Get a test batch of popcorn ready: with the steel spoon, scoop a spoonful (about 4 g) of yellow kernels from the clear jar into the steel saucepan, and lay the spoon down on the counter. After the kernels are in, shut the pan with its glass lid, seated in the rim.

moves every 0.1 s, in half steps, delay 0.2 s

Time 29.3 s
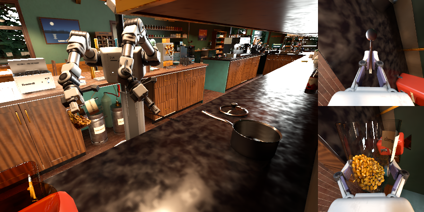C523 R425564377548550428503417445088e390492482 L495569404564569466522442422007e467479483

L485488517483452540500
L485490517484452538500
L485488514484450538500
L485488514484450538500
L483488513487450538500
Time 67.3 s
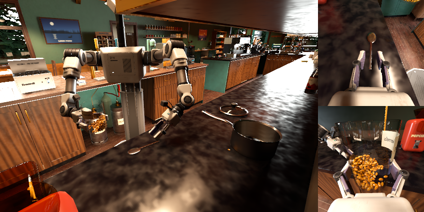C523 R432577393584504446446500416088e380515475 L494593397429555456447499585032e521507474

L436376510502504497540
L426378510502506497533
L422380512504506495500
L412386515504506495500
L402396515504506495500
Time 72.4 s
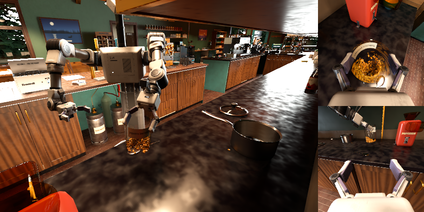C523 R404575410584504445445500416096e360502476 L483565360467560427407494537089e496497472

L592544506504494491500
L570542507503496492500
L542544506
L515542506
L502536507
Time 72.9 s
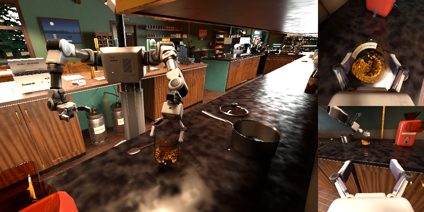C523 R404575410584504445445500416096e360502476 L505577359474564428406499533089e507508470

L497524508
L497514508
hold
hold
hold
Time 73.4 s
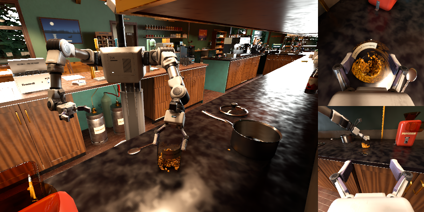C523 R404575410584504445445500416096e360502476 L507585359474564428405499532089e508515470

hold
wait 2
L497496508
hold
hold
L497498508
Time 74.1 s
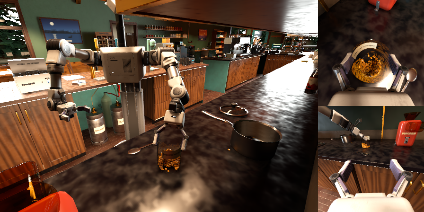C523 R404575410584504445445500416096e360502476 L506585359475564427405499533089e508515469

L497500508500500500510
L497502508
hold
R499498502
L500496507
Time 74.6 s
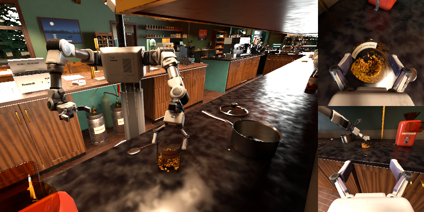C523 R404575410584504445445500416096e360502476 L506585359474564428405499532096e508515469

L502490514
L507480525
L511464543
L516450559
L519440571
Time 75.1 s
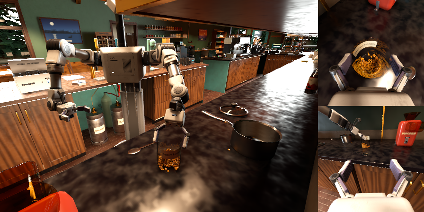C523 R404575410584504446445500416096e360502476 L507583362474564428405499532096e509511470

L520438574
L519444566500506500500
L515454553498516499489
L511466546496530495500
L509474542495542494475
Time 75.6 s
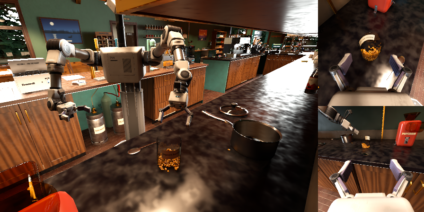C523 R404575410584504446446500416096e360502476 L512570377473563427406500534096e517489479

L506482549494552491500
L503492557494558488500
L500500564496562485500
L500508567496562482500
L502516571497562480500
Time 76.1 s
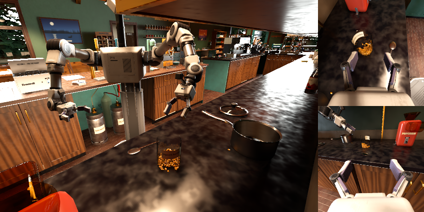C523 R404575410584504446445500416096e360503476 L514565388452563439426509567070e528485486

L505522574497560480500
L510528577499560482500
L513530577500560480500
L519532579498562479500
L523532579498564479500
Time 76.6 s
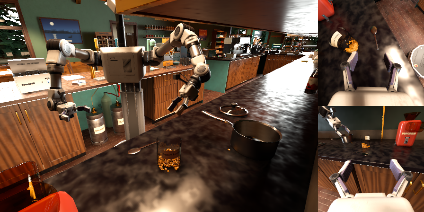C523 R404575410584504446445500416096e360503476 L516570405437570465470520593070e535487489

L531532580500562480500
L536532579500562480500
L543532579500564480500
L549532578501564481500
L556528576503562482500
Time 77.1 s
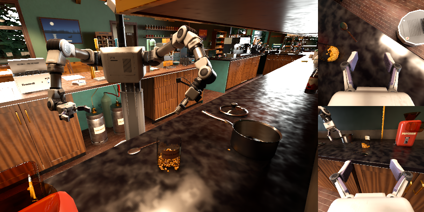C523 R404575410584504445445500416096e360503476 L523578424440580496524523594070e539490490

L561528575503562482500
L567526574503564482500
L573524573505564484500
L579518568507562483500
L586516566509564484500
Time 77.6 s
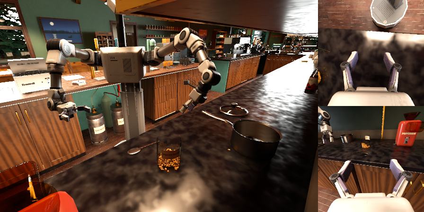C523 R404575410584504445445500416096e360503476 L538585441456587524571517568070e543492491

L590512564509564484500
L592510560511564486500
L597504557513564485500
L601500552513564485500
L604496547516562485500
